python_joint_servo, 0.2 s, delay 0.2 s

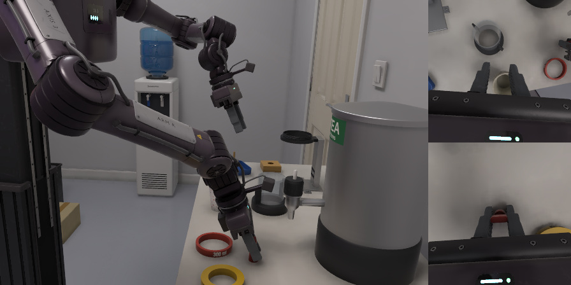R joints 40 28 -80 75 -28 -43 -84, 526 -98 24, 42 5 -91, 11 -99 0, 21. L joints 57 55 -71 121 -73 -39 -46, 458 169 249, 41 -7 -91, -16 -99 0, 30. Torso joints 901. Base. Camera 529 -835 475, -14 96 -26, 99 15 3
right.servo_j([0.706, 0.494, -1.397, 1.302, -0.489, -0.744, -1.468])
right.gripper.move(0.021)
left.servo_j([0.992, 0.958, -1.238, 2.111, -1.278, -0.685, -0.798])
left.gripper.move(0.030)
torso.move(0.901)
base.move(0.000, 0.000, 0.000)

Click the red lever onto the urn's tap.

right.servo_j([0.735, 0.554, -1.277, 1.483, -0.712, -0.841, -1.349])
right.gripper.move(0.000)
